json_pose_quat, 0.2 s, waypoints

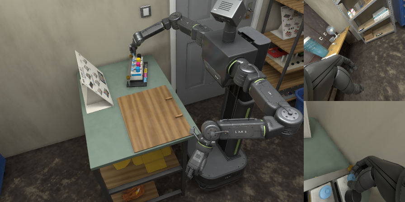R 439 -657 142, 0 0 -100, 26 -96 0, 14, tips 12 25 104, 21 52 105, 6 52 105, -9 36 47, -19 36 43. L 472 487 231, 0 0 -100, -82 -57 0, 39, tips 13 -13 105, 20 -65 106, 6 -65 105, -9 -34 56, -18 -33 50. Base. Camera 733 930 1127, -18 -70 -69, -95 31 -7
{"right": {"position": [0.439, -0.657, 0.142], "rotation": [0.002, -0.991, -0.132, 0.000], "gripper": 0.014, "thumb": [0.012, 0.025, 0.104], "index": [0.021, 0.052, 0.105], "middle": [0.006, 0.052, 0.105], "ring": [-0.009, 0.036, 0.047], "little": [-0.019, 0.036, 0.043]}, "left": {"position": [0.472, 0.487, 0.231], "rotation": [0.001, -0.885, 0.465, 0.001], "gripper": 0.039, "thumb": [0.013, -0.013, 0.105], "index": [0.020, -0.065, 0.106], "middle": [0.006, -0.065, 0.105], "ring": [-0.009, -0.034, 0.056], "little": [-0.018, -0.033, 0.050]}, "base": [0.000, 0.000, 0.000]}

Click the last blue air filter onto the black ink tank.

{"right": {"position": [0.439, -0.655, 0.136], "rotation": [0.002, -0.991, -0.133, -0.001], "gripper": 0.000, "thumb": [0.016, 0.048, 0.095], "index": [0.018, 0.039, 0.100], "middle": [0.005, 0.042, 0.101], "little": [-0.018, 0.036, 0.043]}, "left": {"position": [0.471, 0.487, 0.231], "middle": [0.006, -0.066, 0.105], "ring": [-0.009, -0.033, 0.056], "little": [-0.018, -0.033, 0.049]}}
